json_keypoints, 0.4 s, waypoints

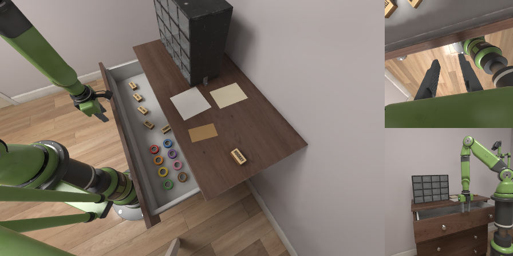R 261 17 142, 2 0 -100, -71 -71 -2, 42. Camera 60 -460 698, 43 15 -89, 32 -95 0
{"arm": {"points": [258.2, 16.9, 261.7, 282.7, 38.8, 142.2, 239.1, -4.9, 141.3]}}

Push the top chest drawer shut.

{"arm": {"points": [254.2, 19.1, 209.3, 285.8, 42.0, 91.7, 242.3, -1.7, 87.8]}}
